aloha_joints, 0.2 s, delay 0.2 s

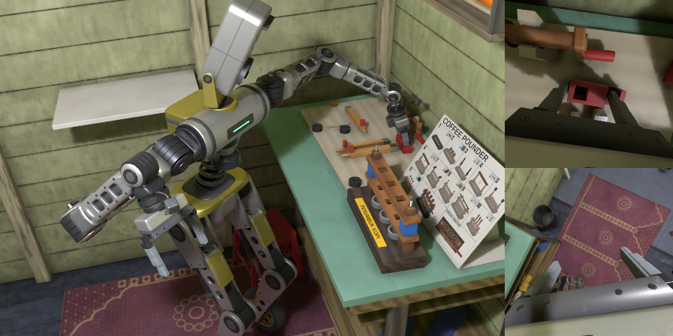R joints 153 98 -109 112 -88 109 -165, 336 -471 362, 42 0 -91, 0 -100 0, 110. L joints 81 92 -112 67 -82 48 17, 317 694 36, 19 17 -97, 67 -74 0, 75. Torso joints 404. Base. Camera 1027 -1013 1162, -54 62 -57, 78 62 -7
[1.418, 1.597, -1.954, 1.168, -1.423, 0.832, 0.298, 0.68, 2.665, 1.716, -1.904, 1.950, -1.539, 1.903, -2.886, 1.00, 0.404, 0.000, 0.000, 0.000]

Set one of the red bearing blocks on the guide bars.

[1.414, 1.601, -1.957, 1.173, -1.418, 0.818, 0.296, 0.32, 2.665, 1.716, -1.904, 1.950, -1.539, 1.903, -2.886, 1.00, 0.404, 0.000, 0.000, 0.000]
